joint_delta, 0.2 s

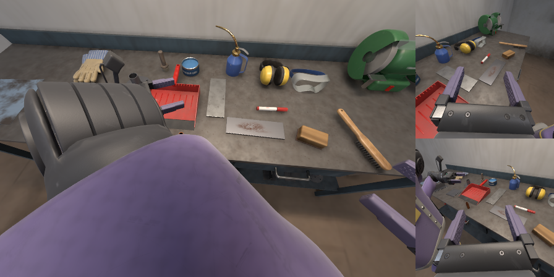R joints 10 30 14 134 -69 80 -36, 258 -82 326, 13 98 -12, 99 -13 2, 68. L joints -29 -6 81 134 114 -82 115, 165 302 247, 96 -28 -9, -28 -96 -7, 68. Torso joints 485. Camera 64 48 508, 29 35 -89, 77 -64 0

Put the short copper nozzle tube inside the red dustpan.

R500500500500500500501500 L492493497498487497495500
